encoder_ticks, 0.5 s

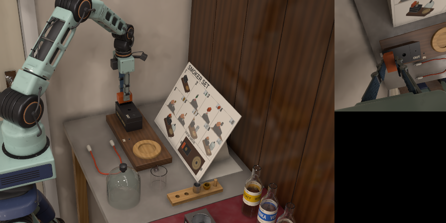R joints -34 43 4 88 -5 49 39, 476 335 142, 1 0 -100, 2 -100 0, 30. Torso joints 410. Base. Camera -76 -1353 1261, 34 76 -56, 92 -38 3
1659,2534,2097,3053,1996,2602,2493,30,410,0,0,2048

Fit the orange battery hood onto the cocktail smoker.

1659,2548,2096,3054,1995,2588,2492,25,410,0,0,2048
